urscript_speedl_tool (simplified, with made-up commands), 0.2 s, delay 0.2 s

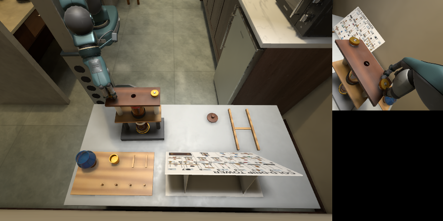R -204 463 363, 0 100 -1, 30 -1 -95, 6, tips 2 32 124, 27 61 126, 6 44 70. Base. Camera 787, 0 85 53, 100 1 0

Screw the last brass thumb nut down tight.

speedl(in_tool([0.000, 0.000, 0.000, 0.00, 0.00, 0.00]), a=5)
rq_move(224)
set_thumb([0.006, -0.021, 0.001])
set_index([-0.009, 0.016, 0.004])
set_middle([0.000, 0.000, 0.000])
set_base([0.000, 0.000, 0.00])
